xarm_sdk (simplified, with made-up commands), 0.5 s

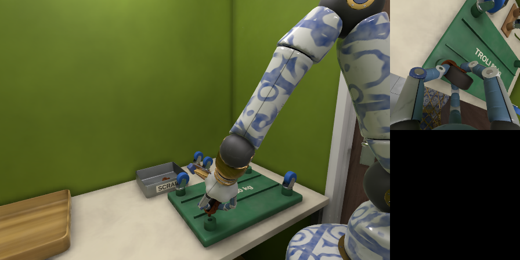R 440 101 113, 49 -21 -84, -15 -98 16, 26, tips 0 -19 144, 19 10 145, -20 12 145. Base. Camera 63 504 486, 72 -65 -25, -68 -73 -4
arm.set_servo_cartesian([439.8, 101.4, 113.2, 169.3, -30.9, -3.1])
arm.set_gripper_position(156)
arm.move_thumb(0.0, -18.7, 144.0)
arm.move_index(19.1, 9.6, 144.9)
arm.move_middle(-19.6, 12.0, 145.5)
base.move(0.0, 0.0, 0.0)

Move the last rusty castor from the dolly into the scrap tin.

arm.set_servo_cartesian([439.4, 102.1, 139.1, 169.2, -31.0, -3.1])
arm.set_gripper_position(66)
arm.move_thumb(0.0, 9.7, 126.4)
arm.move_index(-18.7, -9.6, 114.9)
arm.move_middle(19.1, -10.3, 113.5)
